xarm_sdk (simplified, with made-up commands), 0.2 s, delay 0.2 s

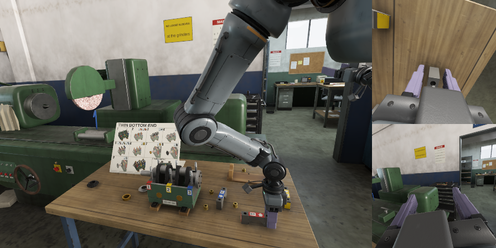R 535 -207 1333, 97 16 19, 14 -98 10, 80. L 235 154 827, -1 0 -100, -98 21 1, 44. Base. Camera -355 419 1370, 96 3 -28, 2 -100 -5
right.set_servo_cartesian([534.8, -206.6, 1332.8, 26.8, -77.6, 162.1])
right.set_gripper_position(723)
left.set_servo_cartesian([234.6, 153.8, 826.7, 179.6, -0.1, -101.8])
left.set_gripper_position(397)
base.move(0.0, 0.0, 0.0)

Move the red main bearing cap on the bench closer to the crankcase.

left.set_servo_cartesian([234.2, 153.5, 827.0, 179.7, -0.2, -101.8])
left.set_gripper_position(35)
base.move(0.0, -0.2, 0.0)
